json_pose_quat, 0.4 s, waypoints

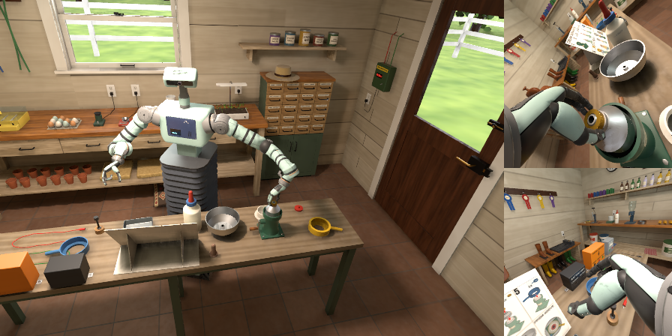R 499 -214 340, 59 50 -63, 65 -76 1, 37, tips 13 5 105, 13 73 106, 5 37 62. L 294 622 223, 0 1 -100, -79 62 0, 39, tips 13 -14 104, 18 -65 105, 3 -66 106. Base. Camera 1594 705 1274, -83 -14 -54, -20 98 5
{"right": {"position": [0.499, -0.214, 0.340], "rotation": [0.147, -0.847, -0.316, -0.402], "gripper": 0.037, "thumb": [0.013, 0.005, 0.105], "index": [0.013, 0.073, 0.106], "middle": [0.005, 0.037, 0.062]}, "left": {"position": [0.294, 0.622, 0.223], "rotation": [0.002, -0.438, 0.899, 0.002], "gripper": 0.039, "thumb": [0.013, -0.014, 0.104], "index": [0.018, -0.065, 0.105], "middle": [0.003, -0.066, 0.106]}, "base": [0.000, 0.000, 0.000]}

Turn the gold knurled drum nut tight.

{"right": {"position": [0.500, -0.214, 0.340], "thumb": [0.013, 0.006, 0.105]}, "left": {"position": [0.296, 0.623, 0.222], "rotation": [-0.001, -0.440, 0.898, -0.001], "gripper": 0.033, "thumb": [0.012, -0.019, 0.104], "index": [0.018, -0.060, 0.105], "middle": [0.003, -0.060, 0.106]}}
